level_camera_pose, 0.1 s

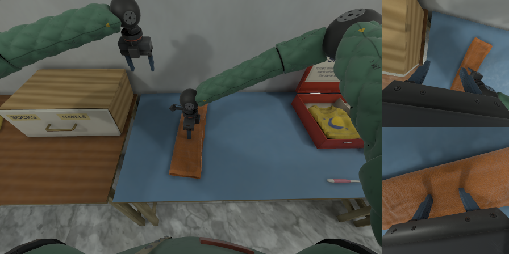R -2 661 519, 0 100 0, 13 0 99, 64. L -201 376 630, 0 99 14, 100 0 0, 72. Base. Head 0 50. Camera 685, 0 77 64, 100 0 0
R499665380500600500513500599064 L450594407500599514600500500072 B500500500 E500500

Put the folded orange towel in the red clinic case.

R500666380
